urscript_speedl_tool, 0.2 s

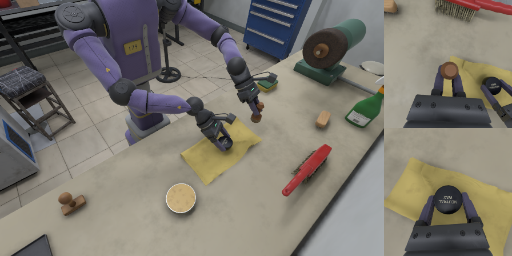R 123 553 418, 63 73 -25, -38 0 -93, 53. L 246 484 511, 50 73 -46, -67 -1 -74, 15. Camera 1414, 1 75 66, 100 -1 0

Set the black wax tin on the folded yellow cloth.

speedl(in_tool([-0.002, 0.005, -0.002, 0.00, 0.00, 0.00]), a=5) # right
rq_move(93) # right
speedl(in_tool([0.001, 0.005, -0.004, 0.00, 0.00, 0.00]), a=5) # left
rq_move(228) # left
